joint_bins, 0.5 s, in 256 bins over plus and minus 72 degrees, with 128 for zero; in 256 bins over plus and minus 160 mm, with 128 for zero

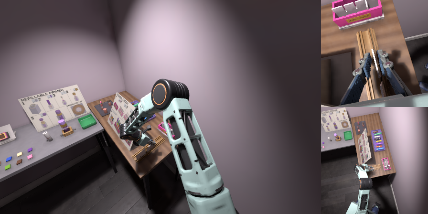R joints -11 52 29 103 -79 58 -38, 547 142 81, 37 -44 -82, -77 -63 0, 20. Torso joints 407. Base. Head -5 35. Camera 8 128 761, 81 -7 -58, -8 -100 0

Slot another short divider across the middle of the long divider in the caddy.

129 131 128 127 125 128 130 37 129 128 128 128 128 128
